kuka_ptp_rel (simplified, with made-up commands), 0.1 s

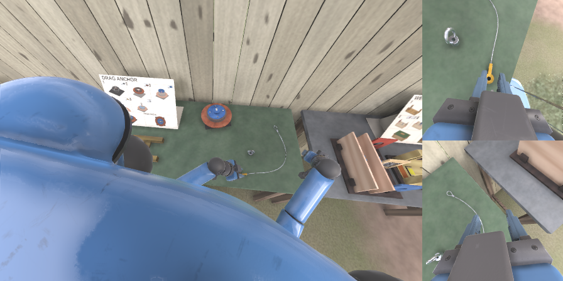R joints 9 1 114 1 -75 0, 564 -296 157, 64 -9 -76, -15 -99 -1, 59. L joints -33 -22 121 15 -64 -24, 339 -15 74, 36 -50 -79, -82 -57 -1, 26. Torso joints 774. Base. Camera 86 26 831, 41 22 -88, 47 -88 0

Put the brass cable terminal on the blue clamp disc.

R: PTP_REL {A1 0.24, A2 0.00, A3 -0.06, A4 0.22, A5 0.05, A6 -0.19}
L: PTP_REL {A1 -0.32, A2 0.11, A3 -0.04, A4 -0.27, A5 -0.03, A6 0.36}
SET_base({forward 0.2, left 0.6, turn_left 0.10})
